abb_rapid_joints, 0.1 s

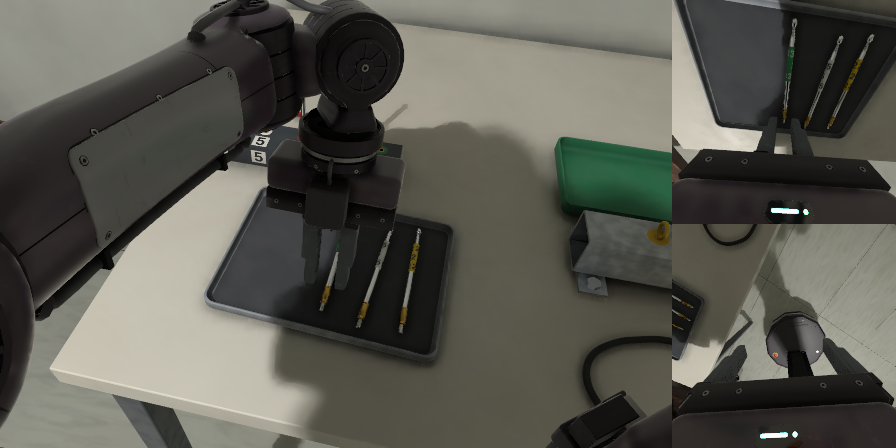R joints 7 -6 -45 98 0 -107 45, 369 71 185, 0 0 -100, 0 -100 0, 110. L joints 12 -1 49 73 -58 -99 -117, 379 386 44, -16 -20 -97, 79 -61 0, 19. Torso joints 901. Camera 248 114 441, 30 60 -74, 91 -42 3
T_ROB_R: MoveAbsJ [6.5,-6.4,-44.6,97.9,0.0,-107.0,44.9], vmax, fine, tool0;
T_ROB_R: g_MoveTo 110.0;
T_ROB_L: MoveAbsJ [11.7,-0.5,49.3,73.1,-57.5,-99.4,-117.0], vmax, fine, tool0;
T_ROB_L: g_MoveTo 19.2;
Set_torso [901.3];

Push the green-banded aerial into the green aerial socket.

T_ROB_R: MoveAbsJ [6.6,-6.4,-44.6,97.8,0.0,-107.0,44.9], vmax, fine, tool0;
T_ROB_L: MoveAbsJ [11.6,-0.3,49.1,72.7,-57.4,-99.1,-117.0], vmax, fine, tool0;
